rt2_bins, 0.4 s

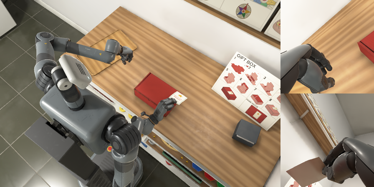R 463 -227 1001, 89 -42 -19, 23 7 97, 0, tips 16 41 122, 24 52 124, 6 52 123, -14 43 57. L 544 168 994, -14 1 -99, -99 8 14, 16, tips 17 -30 123, 25 -63 125, 6 -63 124, -14 -63 121. Base. Camera -131 -463 2245, 37 30 -88, 58 -81 -3

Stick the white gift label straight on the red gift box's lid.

0 136 199 119 123 129 124 254 128 128 128 128 128 128 128 128 128 128 128 128 128 128 128 128 128 128 211 128 128 128 128 128 128 128 128 128 128 128 128 128 128 128
